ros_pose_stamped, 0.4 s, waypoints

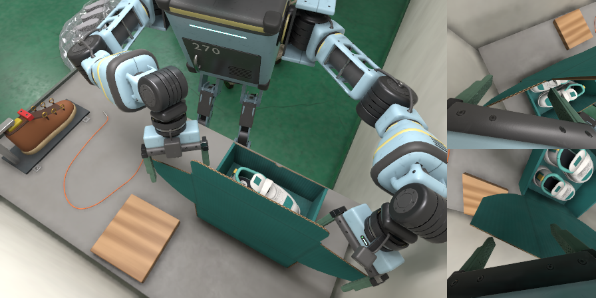R 580 46 1138, 36 20 -91, -43 90 3, 110. L 659 403 1138, 25 -32 -91, -77 -64 1, 110. Base. Camera 827 208 1747, -48 -12 -87, -29 96 3
right_pose: {position: {x: 0.5797, y: 0.0460, z: 1.1384}, orientation: {x: -0.214, y: 0.954, z: 0.060, w: 0.199}}
right_gripper: {position: 0.1100}
left_pose: {position: {x: 0.6590, y: 0.4029, z: 1.1379}, orientation: {x: 0.887, y: -0.411, z: 0.187, w: 0.095}}
left_gripper: {position: 0.1100}
base: {forward: 0.0000, left: 0.0000, turn_left: 0.000}

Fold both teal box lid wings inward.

right_pose: {position: {x: 0.5799, y: 0.0459, z: 1.1338}, orientation: {x: -0.214, y: 0.954, z: 0.060, w: 0.199}}
left_pose: {position: {x: 0.6590, y: 0.4029, z: 1.1329}, orientation: {x: 0.887, y: -0.411, z: 0.187, w: 0.095}}
base: {forward: 0.0001, left: 0.0001, turn_left: 0.000}
